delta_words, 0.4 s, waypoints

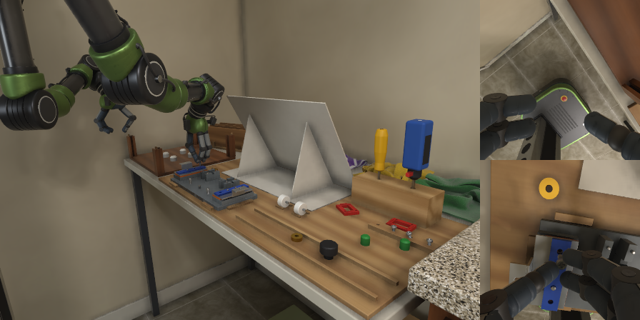R -153 286 1044, 0 100 0, 77 0 -64, 1, tips 0 -10 145, 12 11 147, -12 7 146. L -451 207 1146, 0 100 0, 99 0 -11, 40, tips 0 29 129, 12 -28 131, -12 -28 131. Base. Camera 366, -1 28 96, 100 5 0

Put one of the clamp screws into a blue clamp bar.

R left 1 down 2 away 3 tipnear 2 tipright 3 close 1t500503500i500496499m500500500 L right 0 close 1t500500500i500500500m500500500 B500500500
